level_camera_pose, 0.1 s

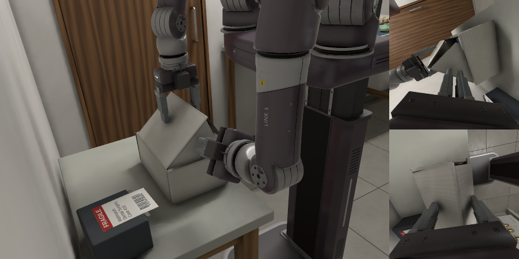R -65 334 746, 1 100 0, 89 -1 46, 77. L -9 351 595, -50 27 83, -36 80 -48, 12. Base. Camera 1346, -4 46 89, 100 8 0
R484583436501600500589499546077 L498588399450527583464580452012 B500500500

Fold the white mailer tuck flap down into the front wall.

R484584436500600500589499546077 L496588398451530582469582452012
